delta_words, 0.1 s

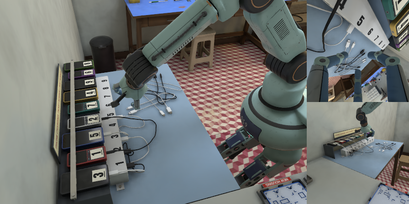R -86 546 659, -20 81 55, -32 -58 75, 56, tips 0 -36 147, 31 18 146, -31 18 147. Base. Camera 672, 0 66 75, 100 0 0

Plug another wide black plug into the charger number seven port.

R left 2 down 9 away 25 tipnear 7 cw 16 tipleft 4 close 1t500500500i500500500m500500500
